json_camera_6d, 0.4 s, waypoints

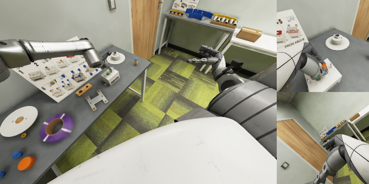R 298 -195 472, -66 -51 54, 73 -60 32, 104, tips 9 -10 133, 25 112 135, 7 113 135, -11 113 131. L -225 -184 719, 34 32 88, 64 60 -47, 2, tips 17 -38 134, 18 -64 136, 7 -48 68, -11 -47 60. Base. Head -25 57. Camera 613, 0 -55 -84
{"right": {"position": [0.298, -0.195, 0.472], "rotation": [-0.165, -0.609, -0.776, 0.731, -0.603, 0.318], "gripper": 0.104, "thumb": [0.009, -0.010, 0.133], "index": [0.025, 0.112, 0.135], "middle": [0.007, 0.113, 0.135], "ring": [-0.011, 0.113, 0.131]}, "left": {"position": [-0.225, -0.184, 0.719], "rotation": [0.684, -0.729, -0.001, 0.643, 0.604, -0.471], "gripper": 0.002, "thumb": [0.017, -0.038, 0.134], "index": [0.018, -0.064, 0.136], "middle": [0.007, -0.048, 0.068], "ring": [-0.011, -0.047, 0.060]}, "base": [0.000, 0.000, 0.000], "head": [-0.430, 0.987]}

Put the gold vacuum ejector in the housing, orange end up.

{"right": {"position": [0.298, -0.196, 0.473], "rotation": [-0.165, -0.608, -0.776, 0.731, -0.604, 0.318], "gripper": 0.104, "thumb": [0.009, -0.010, 0.133], "index": [0.025, 0.112, 0.135], "middle": [0.007, 0.113, 0.135], "ring": [-0.011, 0.113, 0.131]}, "left": {"position": [-0.224, -0.184, 0.720], "rotation": [0.685, -0.728, -0.002, 0.642, 0.605, -0.471], "gripper": 0.000, "thumb": [0.018, -0.055, 0.129], "index": [0.020, -0.046, 0.129], "middle": [0.007, -0.048, 0.068], "ring": [-0.011, -0.047, 0.060]}, "base": [0.000, 0.000, -0.001], "head": [-0.430, 0.987]}
